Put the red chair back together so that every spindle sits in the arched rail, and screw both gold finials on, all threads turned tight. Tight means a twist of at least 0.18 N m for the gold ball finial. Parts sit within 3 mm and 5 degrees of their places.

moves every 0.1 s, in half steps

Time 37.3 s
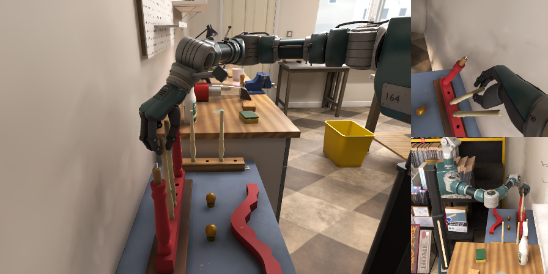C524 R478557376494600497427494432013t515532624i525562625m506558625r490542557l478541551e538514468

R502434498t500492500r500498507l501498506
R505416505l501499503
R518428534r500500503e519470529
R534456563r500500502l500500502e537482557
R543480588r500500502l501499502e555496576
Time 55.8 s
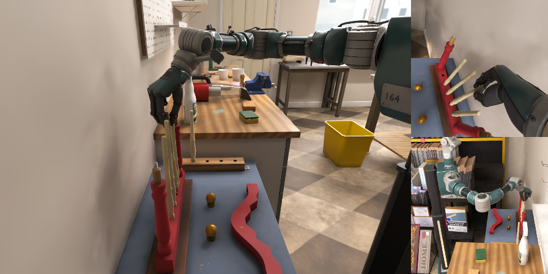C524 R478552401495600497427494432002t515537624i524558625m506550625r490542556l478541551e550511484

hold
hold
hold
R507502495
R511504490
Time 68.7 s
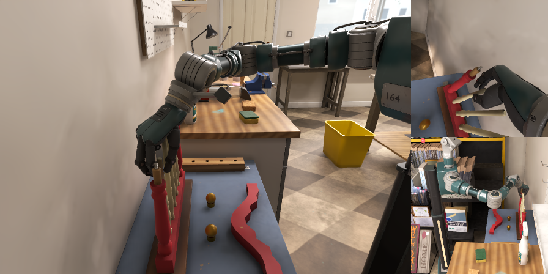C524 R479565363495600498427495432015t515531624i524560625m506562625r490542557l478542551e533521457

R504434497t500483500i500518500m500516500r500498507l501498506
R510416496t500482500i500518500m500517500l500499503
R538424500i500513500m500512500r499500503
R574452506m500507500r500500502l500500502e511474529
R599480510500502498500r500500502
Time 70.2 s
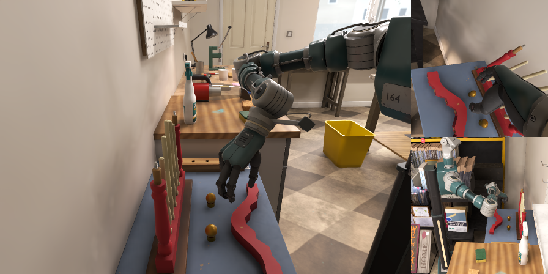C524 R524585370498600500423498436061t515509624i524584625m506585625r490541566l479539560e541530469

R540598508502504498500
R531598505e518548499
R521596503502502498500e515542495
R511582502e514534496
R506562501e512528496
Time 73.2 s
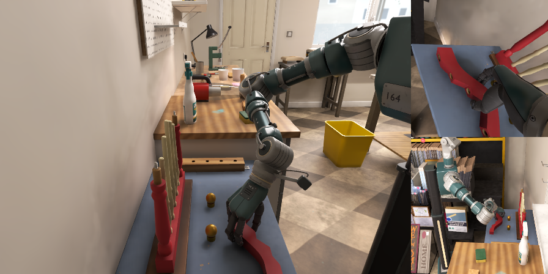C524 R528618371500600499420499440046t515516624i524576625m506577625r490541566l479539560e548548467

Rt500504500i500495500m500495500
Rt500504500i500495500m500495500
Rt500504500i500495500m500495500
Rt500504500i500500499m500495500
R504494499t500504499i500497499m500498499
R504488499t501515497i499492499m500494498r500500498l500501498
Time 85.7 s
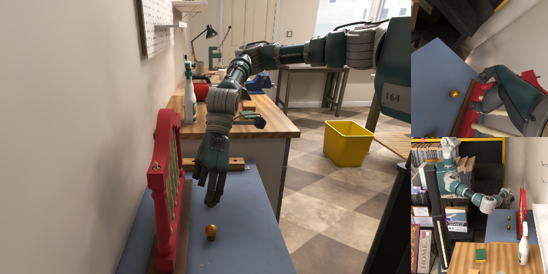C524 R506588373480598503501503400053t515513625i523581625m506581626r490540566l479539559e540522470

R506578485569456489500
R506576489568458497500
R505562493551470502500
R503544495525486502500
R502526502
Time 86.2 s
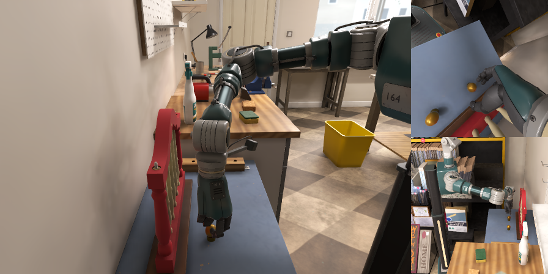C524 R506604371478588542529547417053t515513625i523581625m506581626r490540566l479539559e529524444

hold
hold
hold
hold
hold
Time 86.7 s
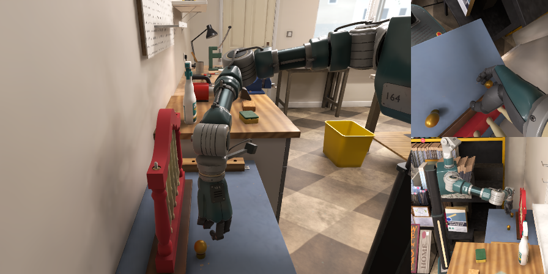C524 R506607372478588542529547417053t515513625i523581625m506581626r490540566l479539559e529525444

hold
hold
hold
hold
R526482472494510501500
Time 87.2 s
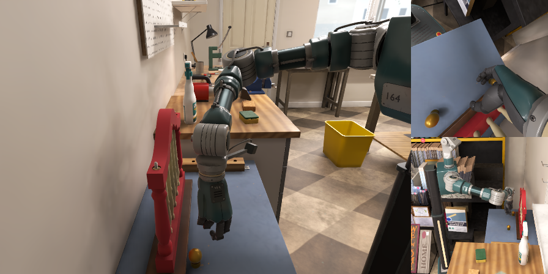C524 R506607372478588542529547417053t515513625i523581625m506581626r490540566l479539559e529525444

R550466445490518502500e494486485
R564456429488522502500
R562458431488524502500
R560460434486524502500
R559462436486522502500
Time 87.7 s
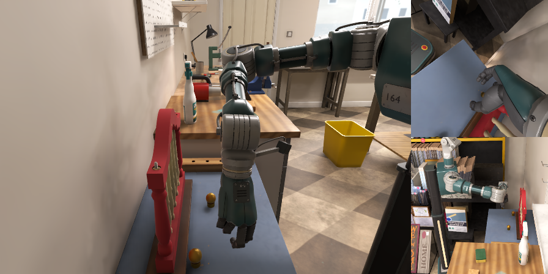C524 R520597356484592536512538408053t515513625i523581625m506581626r490540566l479539559e528522439

R540472449490518502500
R521486466492514503500
R508496485
R505500495498502500500
R502500498
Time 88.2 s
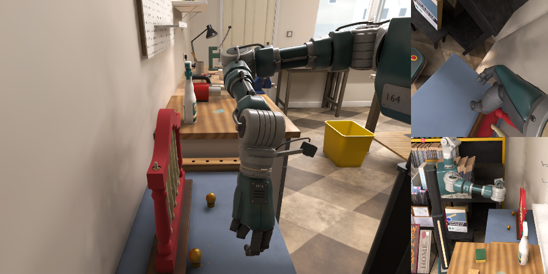C524 R526593349486594532502533406053t515513625i523581625m506581626r490540566l479539559e527522436

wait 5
R502500500
hold
hold
R516506512499476506500
R528512524498452512500e504496526
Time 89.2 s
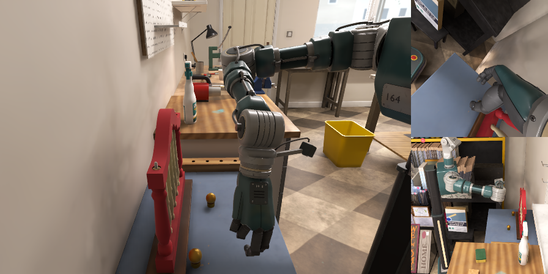C524 R526594349483594531507533406053t515513625i523581625m506581626r490540566l479539559e527522437

R520516525498454512500e504496526
R503514516498468511500
R497510507
hold
hold
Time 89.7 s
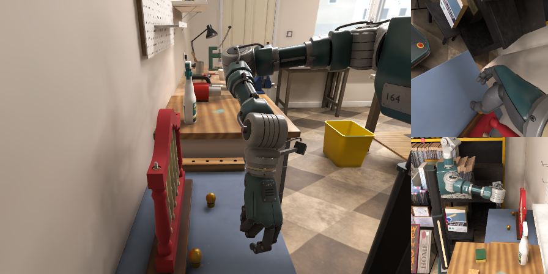C524 R527597353469592524528533410053t515513625i523581625m506581626r490540566l479539559e528522441

hold
hold
R478512500t500505500i500495500m500495500
R455524499500498500500t501507499i500497499m500496499r500500499
R443530499t500501500i500498500m500498500r500500501
R443530497t500503500i500498500m500498500r500500501
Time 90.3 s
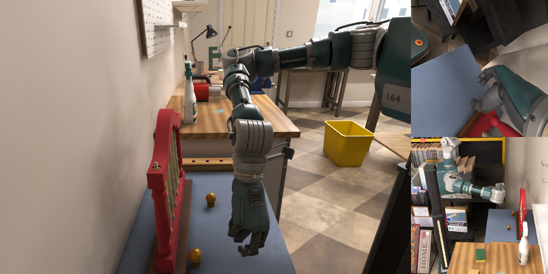C524 R520601353470592524528532410045t515518624i523577625m506577625r490540566l479539559e528524440

R443528497500500500500t501512499i500493500m500493499r500500498l500500498
R445528499t500503500i500499500m500498500r500500499l501500500
R453524499t500497500
R464520500r500500501l500500501
R471514499
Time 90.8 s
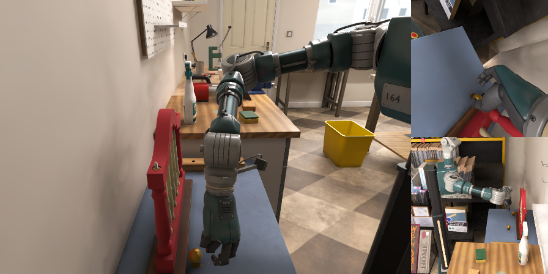C524 R507607353470592524528532410040t515520624i523575625m506575625r490540565l479539559e529528437

R475512498m500501500
R486508498
R496502499e500498498
Re497492496
hold
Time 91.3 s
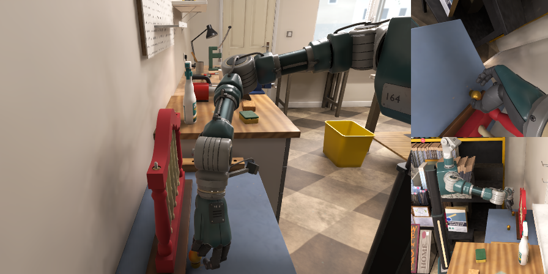C524 R503610352470592523528532410043t515518624i523576625m506576625r490540566l478539559e528528436

hold
R492510499
R482518501
R480522501
R482520499
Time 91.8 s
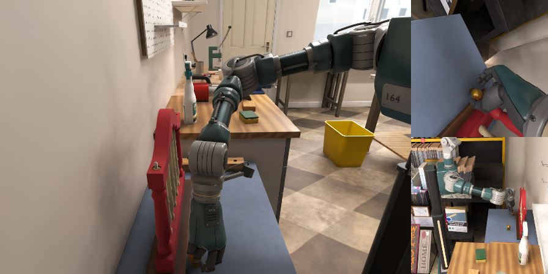C524 R500613353470592524528532410043t515518624i523576625m506576625r490540566l478539559e529530434

R484520499
R484518501
R490510500
hold
hold
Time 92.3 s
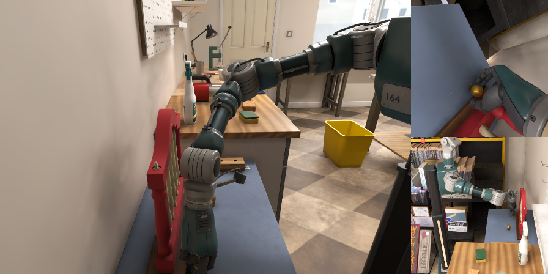C524 R496616352470593523528532410043t515518624i523576625m506576625r490540566l478539559e529532433

hold
Rt500505500i500495500m500495500
R502500500498502502500
Ri500495500m500495500
Rt500504500i500495500m500495500
Ri500495500m500495500
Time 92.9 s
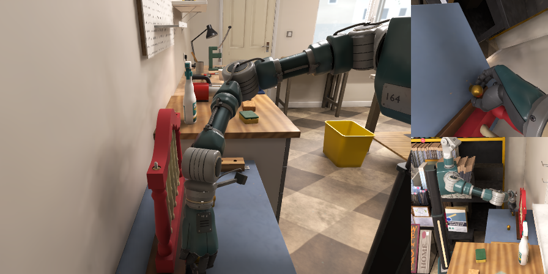C524 R496616353470592523527532409031t515523624i524569625m506569625r490540566l478539559e529532433

Rt500503500i500495500m500495500
Rt500499500i500501500m500495500
R504496499m500495500
R506492499t500505499i500497499m500499499
R508484499502498500500t500511498i500494499m500498498r500500498l501500498
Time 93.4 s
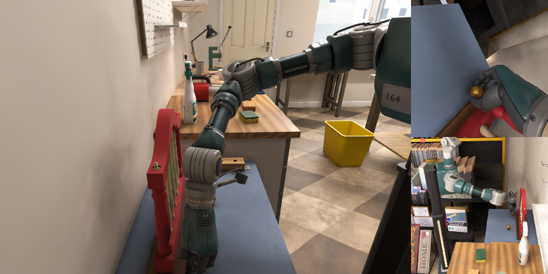C524 R497616353470592523527532409028t516523624i524568625m506564626r490540566l478539559e529532433

R520474499t500508499i500496500m500499499r500500497
R534466499t500505499r500500497l501500497
R546464499t500505499i499496499m500497499r500500497
R557464499t500506499m500496498r500500497l500500498
R566462497500500498500r500500497l500500498e499478520
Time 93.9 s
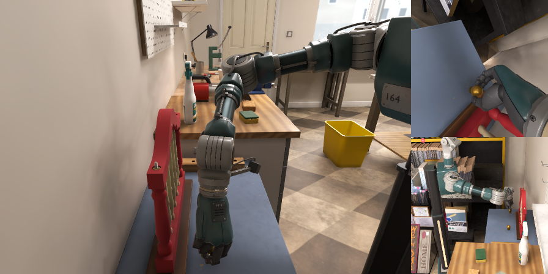C524 R505608353469592523528532410026t515525624i524566625m506565625r490540561l479539556e529528437

R575464500t501507499l500501498e499478518
R579464498r500501498l500501498e498478514
R577460498t501508498e498478514
R561442498t501509498i499495499m500496499r500501498l500501498
R540424496t501510498
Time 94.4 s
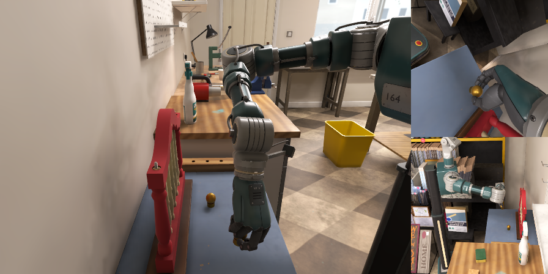C524 R523597353470592523529532410026t515525624i524566625m506565625r490541558l479540553e528521441

R509406494r499501498
R483396495m500495498l500501499
R465392496500498500500r500501499e497442505
R459394494
R450398494
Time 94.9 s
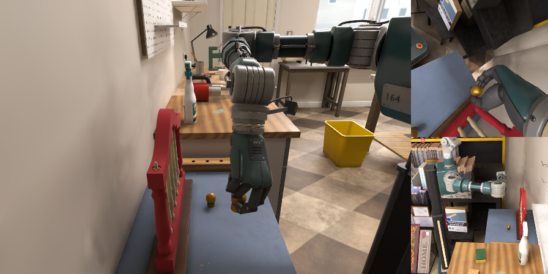C524 R519572352469592523530532410026t516525624i524567626m506565625r490542556l478542551e528508443

R442404493502498500500t500509498i499494498r499501499
R432412495
R424420494
R414428496500498502500e498472472
R410432496e496476464
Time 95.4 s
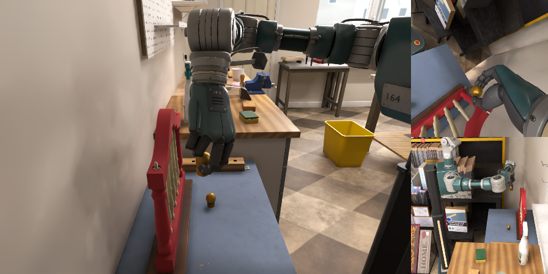C524 R500550351469592523531532411026t515525624i523566625m506565625r489543556l478542551e527500439

R410434496e497476458
R414444496e496484450
R435476496e498494462
R459510498500498502500
R482520501
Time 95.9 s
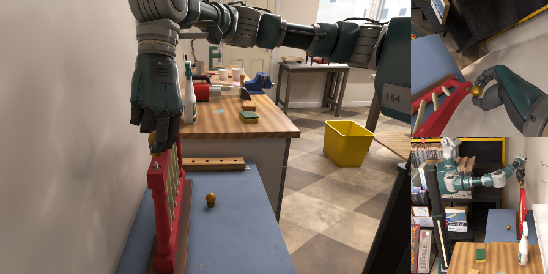C524 R481541350469592522532532411026t515525624i523566625m506565625r489543556l478542551e527497430

hold
hold
hold
hold
hold
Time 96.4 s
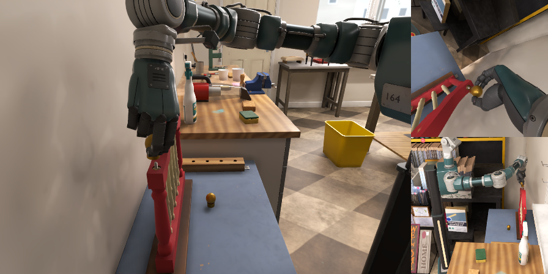C524 R480542351468592522532532411026t515525624i523566625m506565625r489543556l478542551e527498429

R502502498503502493500
R502504498504502485500
R501504496503500481500
R502504498503500481500
R502502500
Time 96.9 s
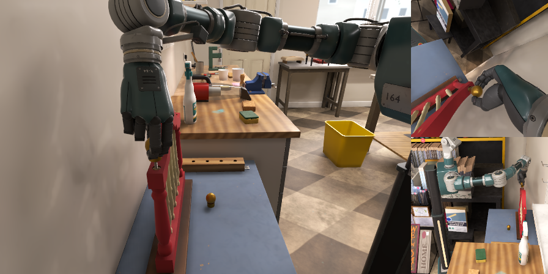C524 R480543350481595525536530412026t515525624i523566625m506565625r489543556l478542551e526499424

hold
hold
R504498499500500500500
hold
hold
hold
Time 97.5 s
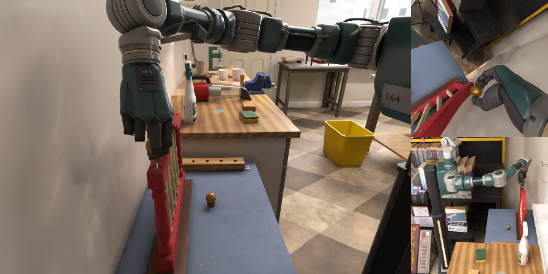C524 R480543350481595525536530412026t515525624i523566625m506565625r489543556l478542551e526499423

R502500498501500492500
R500500498502500486500
R499502496502500488500
hold
hold
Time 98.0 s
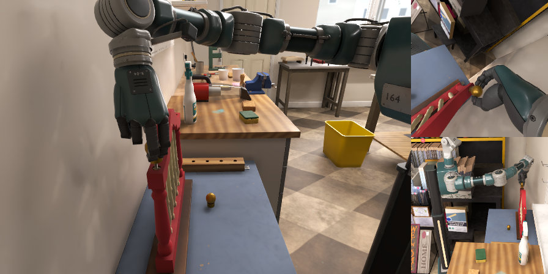C524 R480544350488596526539528412026t515525624i523566625m506565625r489543556l478542551e526500418

hold
hold
R504498499
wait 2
R502500498
R500502498
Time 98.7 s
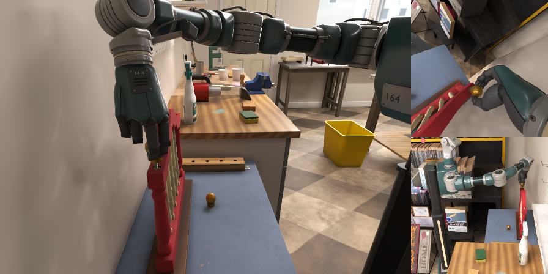C524 R480544350488596525538528412026t515525624i523566625m506565625r489543556l478542551e526500418

R502504498
R502504500
R504504499
R504506499
R504506499
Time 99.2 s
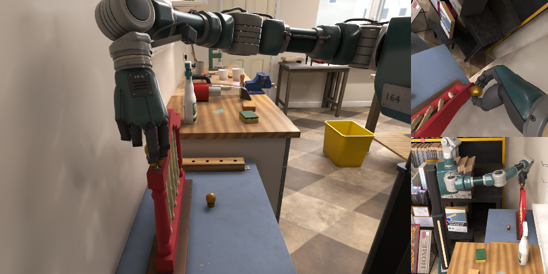C524 R479545350488596526538528412026t515525624i523566625m506565625r489543556l478542551e526501418

R504506499
hold
R504500497m500496499
hold
hold
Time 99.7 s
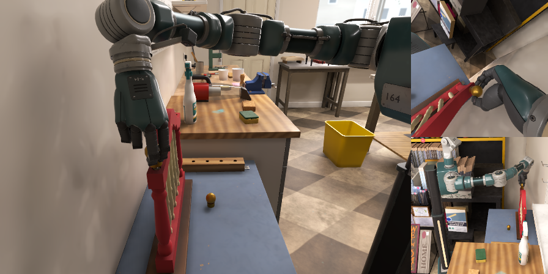C524 R479546350488596526538528412026t515525624i523566625m506565625r489543556l478542551e526501418

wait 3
R504498499
hold
hold
R506502499t501505499i500497499m500498499
R508504501t501500500i500499500m500499500
Rt500499500i500501500m500501500
Rt500499500i500502500m500502500
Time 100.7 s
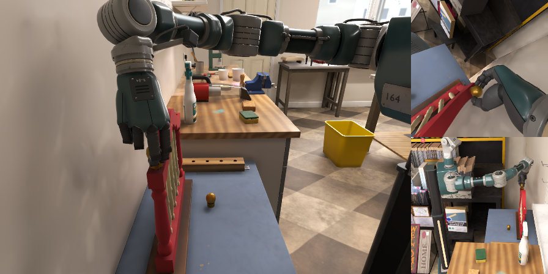C524 R480547350488596526538528412027t516524624i524567625m506566625r489543556l478542551e526502419

Rt500498500i500503500m500503500
R504500497500494502500t500497500i500503500m500503500
R508498499508458509500t500492500i500508500m500510500r500499504l501498502
R512498500515420516500i500508500m500510500l500499503e507488467
R514498500513398520500i500506500m500507500r501497504l500498505e503484469
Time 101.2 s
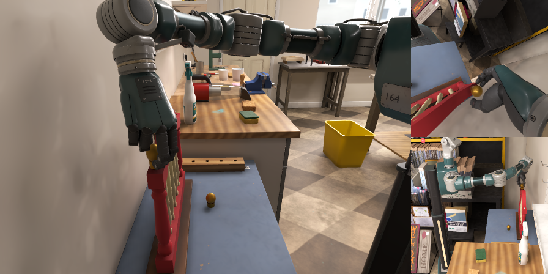C524 R480547351476594525559535427044t515517624i524575625m506576626r490542559l478540553e527501416

R513498504509392519500r500499505l500500504
R509498509505392515500l501500502
R506500511504392512500r500501503l501500502
R504502510501392506500r500500502e498502502
R501500508500390502500r500500502l500500502e501498504
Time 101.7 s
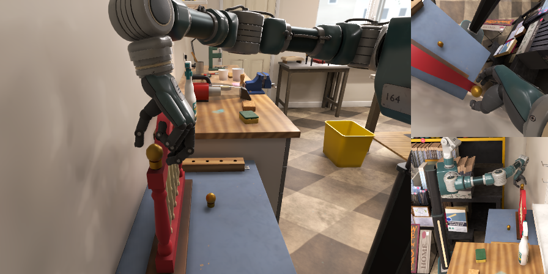C524 R481547351454588490588547505048t515515624i524578625m506578626r490541564l479540558e527500417

R499498506500390500500e500494498
R499498506502396500500r500500501l500500501
R500500502502434500500
R502500500502474500500l501499501
hold
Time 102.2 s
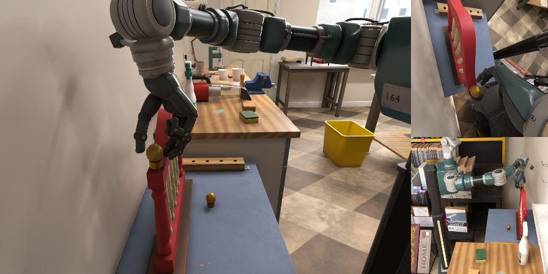C524 R481547352470588463565547560048t515515624i524578625m506578626r490540566l478539559e527499418

hold
hold
R504500499t500503500i500497500m500497500
R504502499500502500500t500505500i500495500m500495500
Rt500505500i500495500m500495500
R502500498498504500500t500505500i500495500m500495500
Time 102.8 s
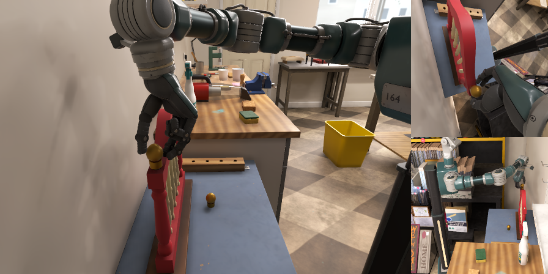C524 R481547352470588464566547559040t515519624i524573625m506574626r490540566l479539560e527499417

Rt500504500i500495500m500495500
R504498499500506502500t499504500i500495500m500494500
R506498499500508502500t499504500i500495500m500494500
R504498497500510500500t500504500i500495500m500494500
R504500497500518500500t501500500i499500500m500494500
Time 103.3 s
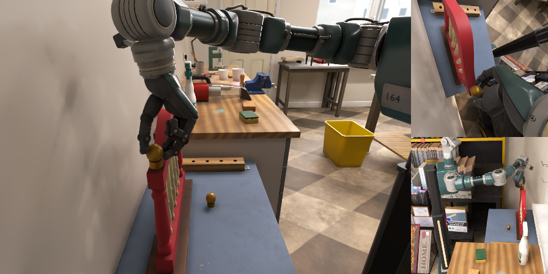C524 R481547352467588465569548555028t515524625i524567626m506566626r490540566l479539560e526499418

R505500495500532500500t501504499i499498499m500498499
R505500493500556500500t501510498i499495499m500496498r500500498l500500498
R505498491500578500500t501514497i500493498m500495497r500500497e503498493
R506498489498600502500t501510498i500495499m500495498r500500497l501500497e501494496
R504498489498614502500t502509498r500500497e502498498
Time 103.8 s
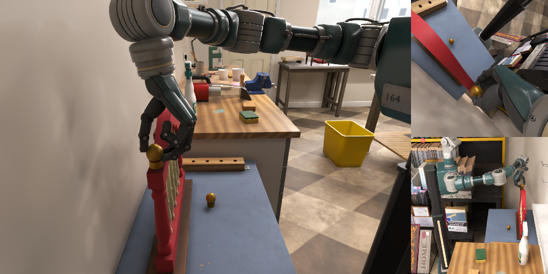C524 R481547351456588483586547519025t514526624i524566625m506565625r490540564l479539558e527499417

R502500489498622500500i499495499r500500497l501501497e501500496
R500500490498624500500t503510498r500500497
R498498490498624502500t503511498i499494499m500494498r500500497l500500498
R497500492498622502500t503513497i499493498r500501497l500500498e502494498
R495500495498622502500m500493497l500500498e501490496
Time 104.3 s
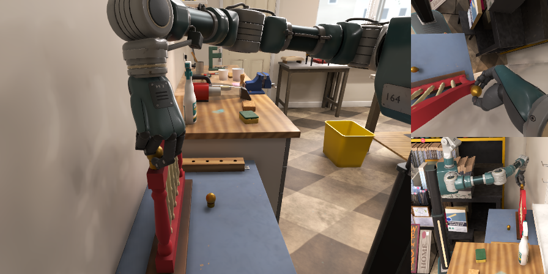C524 R480547350467588534550547427025t514526624i524566625m506565625r490540559l479540554e527498416

R493498497498624502500t504513497r500501498l500501498
R494498499498624502500
R494498501498624502500r500501498l500501499e501486494
R495498505498624500500
R495498507498624500500
